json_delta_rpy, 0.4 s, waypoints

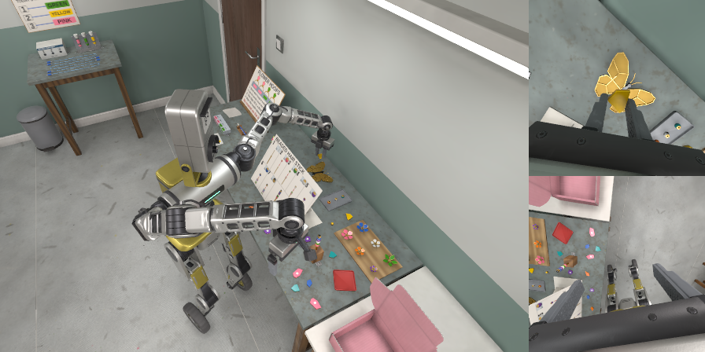R 489 -33 466, 0 0 -100, 0 -100 0, 110. L 117 720 120, 1 0 -100, 100 8 1, 29. Base. Camera 751 -415 1296, -46 50 -73, 73 68 0

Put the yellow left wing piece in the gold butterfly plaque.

{"right": {"position": {"x": 0.1, "y": 1.1, "z": 0.7}}, "left": {"position": {"x": 8.2, "y": 5.9, "z": -74.2}, "rotation": {"roll": 0.3, "pitch": 0.0, "yaw": -0.2}, "grip": 0.21}, "base": {"forward": -0.2, "left": 0.1, "turn_left": 0.0}}
